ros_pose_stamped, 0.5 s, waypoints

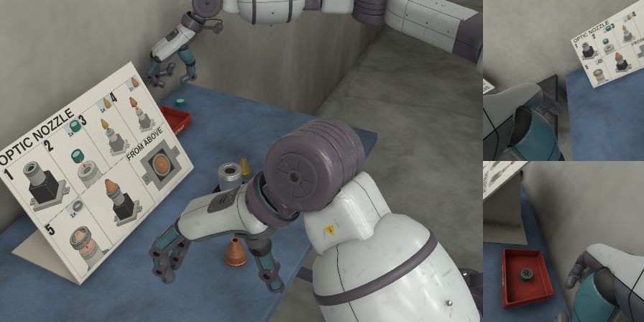R 1004 -307 884, 2 2 -100, 83 55 3, 24, tips 24 27 133, 25 88 135, 9 54 92. L 626 496 1096, 0 0 -100, -100 0 0, 119, tips 21 14 152, 30 -130 154, 6 -130 154. Base. Camera 465 975 1674, 21 -76 -61, -97 -24 -3
right_pose: {position: {x: 1.0040, y: -0.3074, z: 0.8841}, orientation: {x: 0.472, y: 0.881, z: 0.014, w: 0.005}}
right_gripper: {position: 0.0236}
right_thumb: {thumb_x: 0.0245, thumb_y: 0.0272, thumb_z: 0.1332}
right_index: {index_x: 0.0250, index_y: 0.0884, index_z: 0.1352}
right_middle: {middle_x: 0.0088, middle_y: 0.0540, middle_z: 0.0924}
left_pose: {position: {x: 0.6259, y: 0.4964, z: 1.0957}, orientation: {x: 0.707, y: -0.707, z: 0.000, w: 0.001}}
left_gripper: {position: 0.1190}
left_thumb: {thumb_x: 0.0214, thumb_y: 0.0135, thumb_z: 0.1519}
left_index: {index_x: 0.0299, index_y: -0.1296, index_z: 0.1536}
left_middle: {middle_x: 0.0058, middle_y: -0.1301, middle_z: 0.1545}
base: {forward: 0.0000, left: 0.0000, turn_left: 0.000}

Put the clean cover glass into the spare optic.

right_pose: {position: {x: 1.0045, y: -0.3376, z: 0.8587}, orientation: {x: 0.487, y: 0.873, z: 0.014, w: 0.006}}
right_gripper: {position: 0.0242}
right_thumb: {thumb_x: 0.0245, thumb_y: 0.0268, thumb_z: 0.1341}
right_index: {index_x: 0.0250, index_y: 0.0885, index_z: 0.1353}
right_middle: {middle_x: 0.0088, middle_y: 0.0540, middle_z: 0.0925}
left_pose: {position: {x: 0.6262, y: 0.4967, z: 1.0967}, orientation: {x: 0.707, y: -0.707, z: 0.000, w: 0.000}}
base: {forward: 0.0001, left: -0.0001, turn_left: 0.000}
